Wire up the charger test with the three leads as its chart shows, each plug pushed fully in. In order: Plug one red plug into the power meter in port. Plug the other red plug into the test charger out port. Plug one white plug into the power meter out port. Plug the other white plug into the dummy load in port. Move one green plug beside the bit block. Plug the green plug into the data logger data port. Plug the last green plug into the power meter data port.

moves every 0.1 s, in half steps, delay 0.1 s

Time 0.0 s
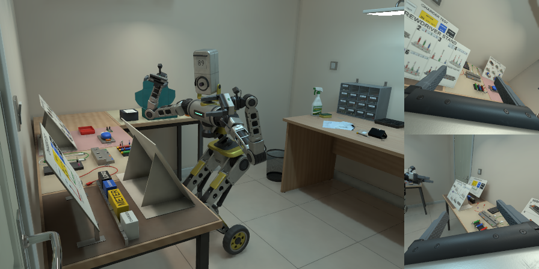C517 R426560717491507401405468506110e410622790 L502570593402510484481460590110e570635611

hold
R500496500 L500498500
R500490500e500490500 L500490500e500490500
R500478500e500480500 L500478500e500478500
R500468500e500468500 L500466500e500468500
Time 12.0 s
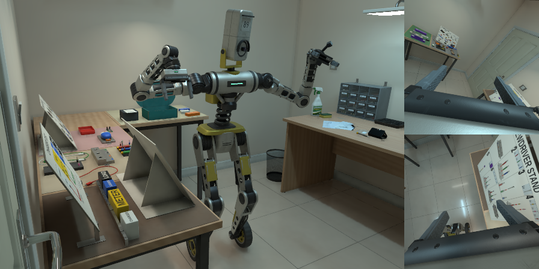C517 R474560581521588458411500455110e421561637 L664519653498510401408460498110e658583723

L499500499 B567496431
B569496428
B571495426
B572495425
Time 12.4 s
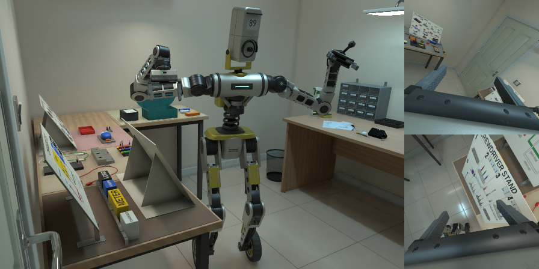C517 R460560568512588454403500474110e420561634 L661519599477510403410460517110e670583670

B572495425
L498500499 B571495426
R499500502 B570495428
B569495429
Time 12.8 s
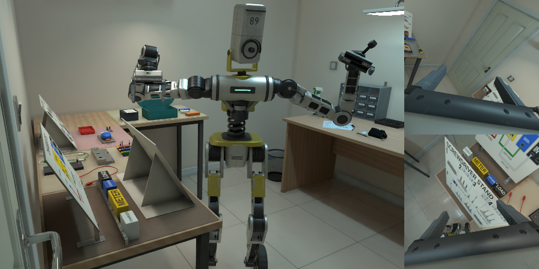C517 R443560559501588453400500497110e418561632 L645519543456510411416460537110e670583610

B566496431
B563497435
B559497439
B554497443
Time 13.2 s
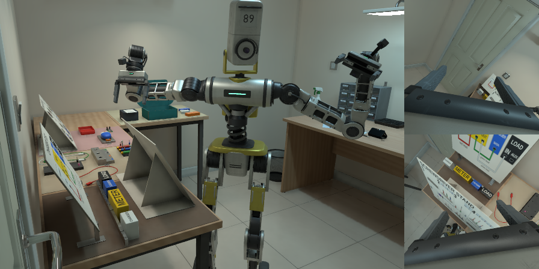C517 R425561554491588454402500518110e417561631 L620519496438511422426460554110e659583556

L500498502 B549497448
L502498504 B545498454
R500500500 B539499460
B533499466
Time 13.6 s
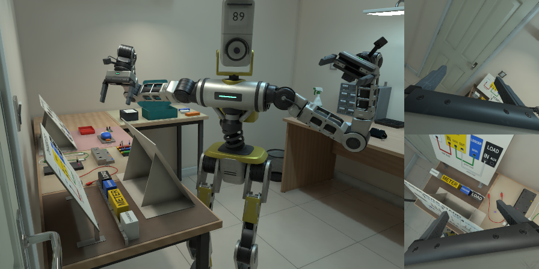C517 R411561552484588456406500533110e415561630 L594519465426511433435460565110e642583517

B526499473
B519500480
R502500500 B512500487
L504500503 B506500494
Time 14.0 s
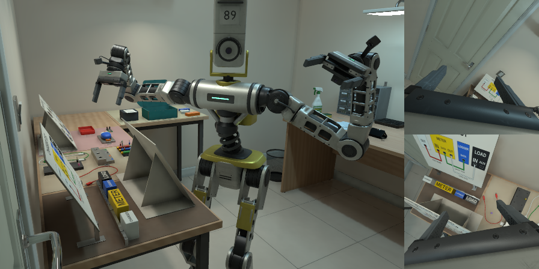C517 R403561552481588457409500541110e414561629 L578519449421511440441460570110e631583498

hold
hold
hold
hold
